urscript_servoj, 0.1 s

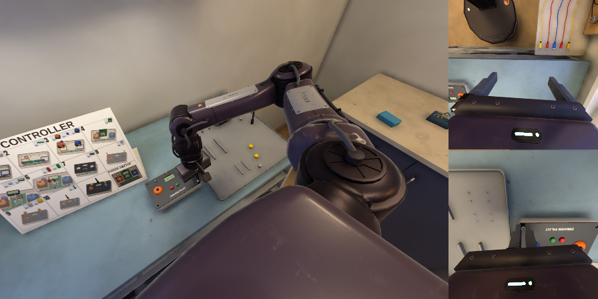R joints 79 53 -99 111 -76 -12 152, 408 -217 50, 0 0 -100, 9 100 0, 8. L joints 149 68 -139 136 -81 19 137, 337 279 232, 0 0 -100, 24 97 0, 110. Torso joints 765. Base. Head -46 52. Camera 108 -54 649, 43 -45 -78, -72 -70 0
servoj([1.3780, 0.9317, -1.7193, 1.9346, -1.3246, -0.2175, 2.6484]) # right
rq_move(237) # right
servoj([2.6080, 1.1792, -2.4258, 2.3797, -1.4209, 0.3325, 2.3923]) # left
rq_move(0) # left
set_torso([0.765])
set_base([0.000, 0.000, 0.0000])
set_head([-0.7999, 0.9000])

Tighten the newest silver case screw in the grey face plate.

servoj([1.3775, 0.9310, -1.7206, 1.9344, -1.3237, -0.2176, 2.6402]) # right
rq_move(202) # right
set_base([0.000, 0.000, 0.0003])
